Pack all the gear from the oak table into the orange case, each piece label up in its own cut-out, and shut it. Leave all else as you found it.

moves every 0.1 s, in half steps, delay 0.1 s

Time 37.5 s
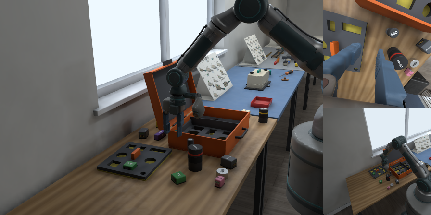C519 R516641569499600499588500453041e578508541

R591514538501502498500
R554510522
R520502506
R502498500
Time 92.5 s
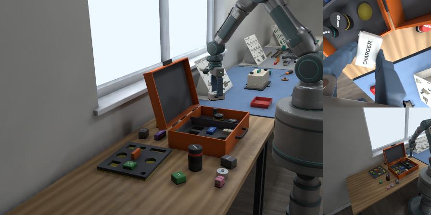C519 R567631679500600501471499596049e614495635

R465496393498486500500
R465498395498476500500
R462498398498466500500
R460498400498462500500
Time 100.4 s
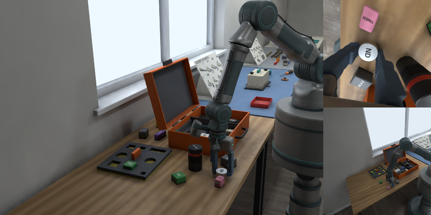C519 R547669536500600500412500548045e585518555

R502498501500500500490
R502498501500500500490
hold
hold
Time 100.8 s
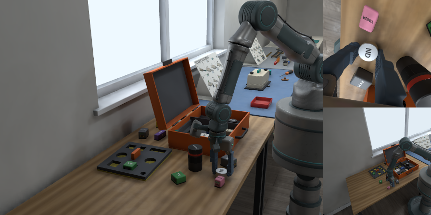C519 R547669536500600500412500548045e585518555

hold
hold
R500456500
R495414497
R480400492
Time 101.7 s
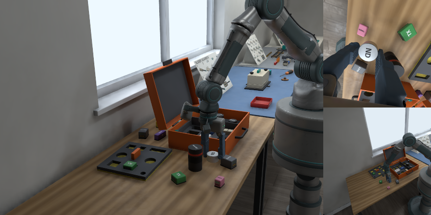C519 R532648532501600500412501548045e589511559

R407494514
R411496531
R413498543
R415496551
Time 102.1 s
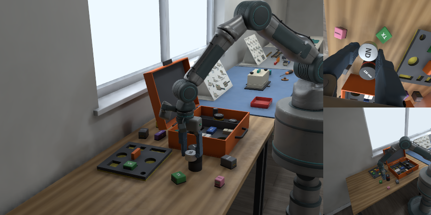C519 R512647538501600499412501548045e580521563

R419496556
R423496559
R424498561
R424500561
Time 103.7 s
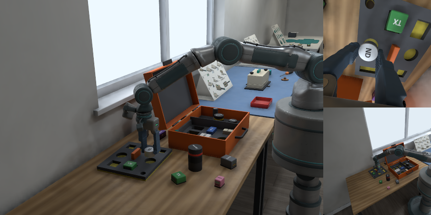C519 R476660565500600501412500548045e561554578

R504520501
R504518501
R504516501
R502514500
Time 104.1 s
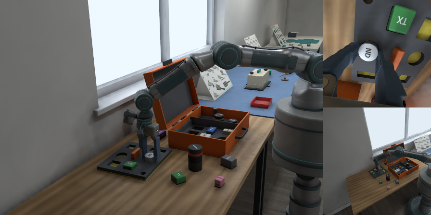C519 R476666565500600501412499548045e561557578

R502504500
hold
R504496501
hold
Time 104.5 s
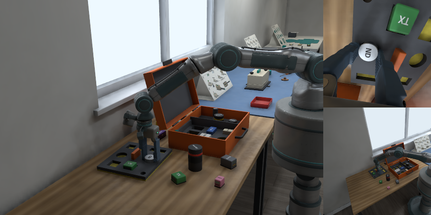C519 R476667565500600501412499548045e561558578

hold
hold
hold
R504496501
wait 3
R504496499500500500510
R504496499500500500509
hold
hold
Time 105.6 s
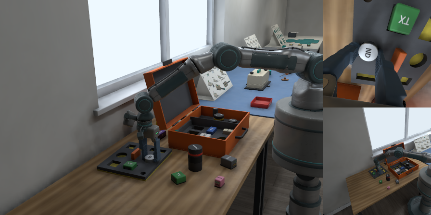C519 R476667565500600501412499548051e561558578

hold
hold
R502490501
R501476504
R503452503
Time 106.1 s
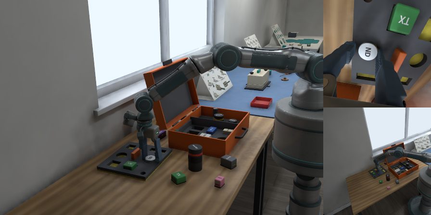C519 R476666565500600501412499548054e561557578

R506422501500496502500
R518406496500490500500
R533406490500488500500
R552420484500488500517
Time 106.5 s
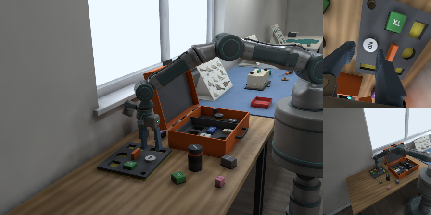C519 R478649565499600500410499544054e565541578

R571436477500488498500
R584456474500488498500
R593476474500488498500
R596490473501488498500
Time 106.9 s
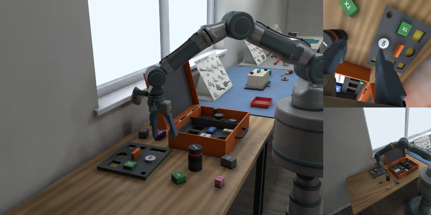C519 R493638560499600500406499535071e576521576

R596498471501488498500
R594504472500488498500
R592514472500488498500
R571514479500492498500
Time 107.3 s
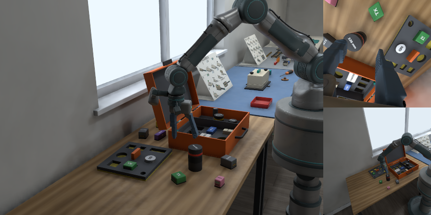C519 R513638554499600501404499527071e585510572

R535506490
hold
hold
hold
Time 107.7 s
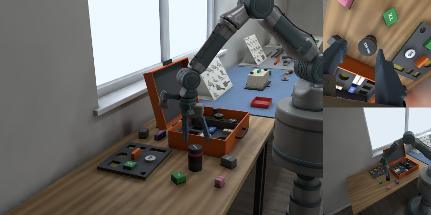C519 R520640552500600500403499524071e586509571

hold
R503516503
R504536507
R504552507
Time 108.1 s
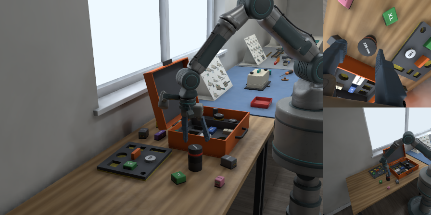C519 R520643552500600500403500524071e585511571

R503554503
R502540500
R502522500
hold
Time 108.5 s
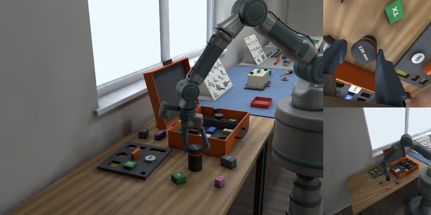C519 R520653553500600500403500524071e581516570

R504500501
hold
R502496500500498500460
R502496500500498500460
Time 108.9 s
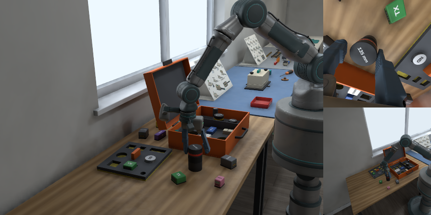C519 R520654553500600500403500524071e580517570

R502496500500500500460
R502498501500502500490
R502498501500500500490
R502498501500500500490
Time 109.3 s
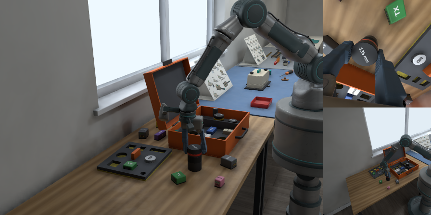C519 R520654553500600500403500524058e580517570

hold
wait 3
R503454505500490500500
R505414511500480500500
R511396528500474500500
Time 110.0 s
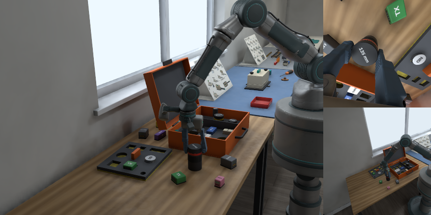C519 R520648554500600500402500519058e584511572

R518406549500470500500
R518424570500468500500
R521442581500468500500
R523458589500468500500
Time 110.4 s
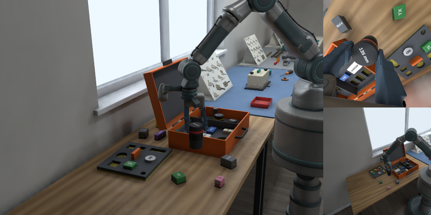C519 R523630566500600500400500496058e594500581

R526470595501470498500
R527480598501470498500
R527488598502468500500
R527492598502468500500
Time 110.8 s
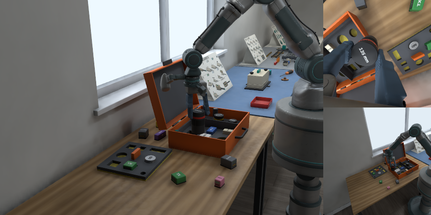C519 R528625587500600500404500472058e599495591

R527494598502470500500
R528494600502470500500
R528494600501468498500
R528496600501468498500
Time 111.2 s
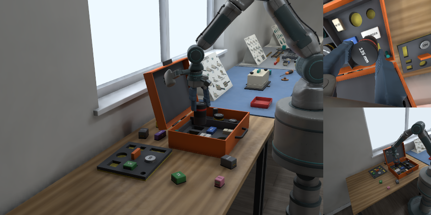C519 R534625608499600500414500449058e602493601

R525498599502470500500
R527498598502470500500
R527500598502470500500
R528506600502470500500
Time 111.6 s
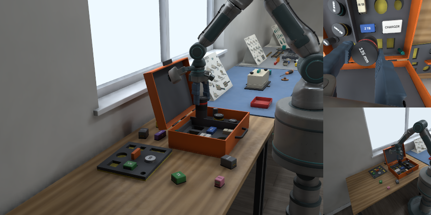C519 R539625630500600500429500430058e604493611

R527512598502468500500
R523528589501468498500
R520540575501472498500
R512530542502482500500
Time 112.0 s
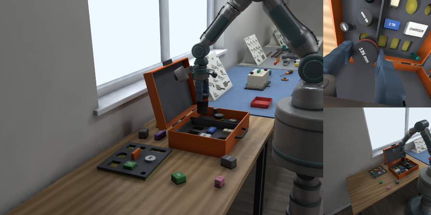C519 R544631650500600499447499415058e602497622

R505506513
hold
R501494498
hold
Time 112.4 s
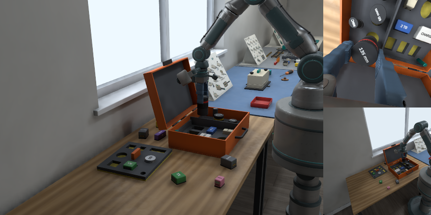C519 R545634654499600500452500412058e602498623

hold
R500496500
R500496498502500500500
hold
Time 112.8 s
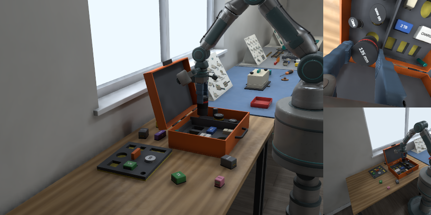C519 R545634654500600500452500412058e602498623

R502496500
hold
hold
R509522496
R517546492500500500500
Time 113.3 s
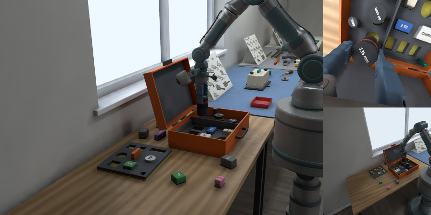C519 R545635654500600501452500412058e601499624

R513546493
R506530499
R502520500
R502518500
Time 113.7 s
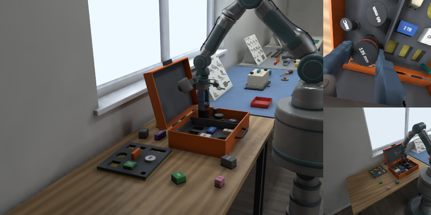C519 R547645653500600500452500412058e597503626

R502522500
R502528500
R502518500
hold
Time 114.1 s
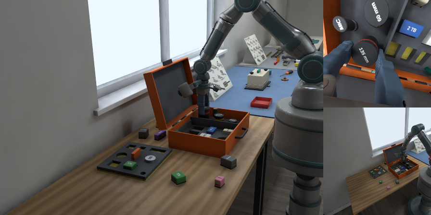C519 R546651653500600500452500412058e594506628

hold
R502498500498500500510
R502498500498500500507
hold
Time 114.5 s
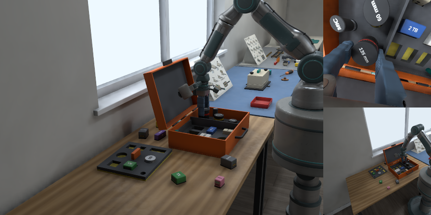C519 R546651653500600499452499412058e594506628

hold
hold
hold
R502492500
R501480498
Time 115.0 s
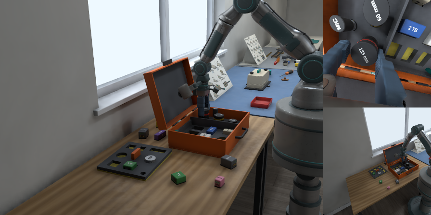C519 R546651652500600500452499412065e594506628

R504458489502496500500
R507434476501490498500
R511436452501482498500
R517466422503474495500
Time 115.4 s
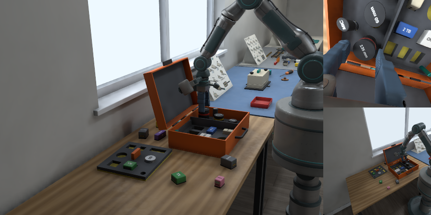C519 R547640649500600501457501410065e600498621

R521490405504470493504
R521498398503470493500
R523498398501470494500
R524498400501470494500
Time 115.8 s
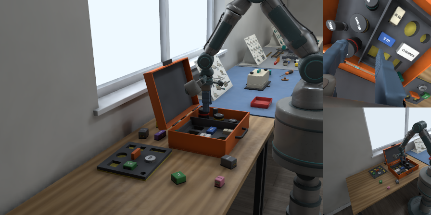C519 R551638628504600504478505403069e601494609

R524498400501470494500
R524498400501470494500
R524498400501470494500
R524498400501470494500
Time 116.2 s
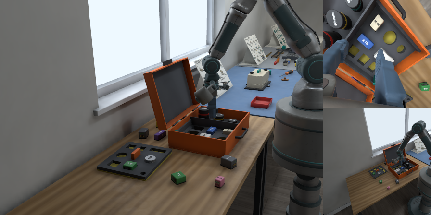C519 R556638606507599508501508400069e602492596

R524498400498468492500
R524498400498470492500
R524498400498470492500
R524498400498470492500
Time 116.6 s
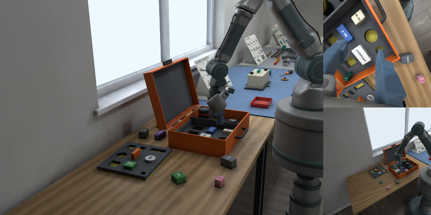C519 R561638585510599511525508404069e603492583

R524498400498470490500
R523498398498470490500
R522504400498470490500
R523514404498470490500
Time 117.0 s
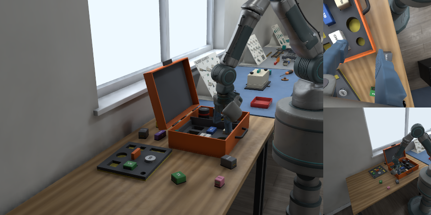C519 R565638563514598514547506412069e604494570

R519538422496472491500
R513570450496472491500
R507568478496478493500
R503534493497488497500
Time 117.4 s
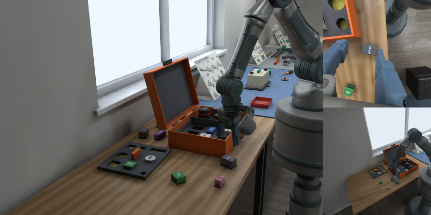C519 R568649548518597517566501425069e597503559

R502506500
hold
hold
R502526501
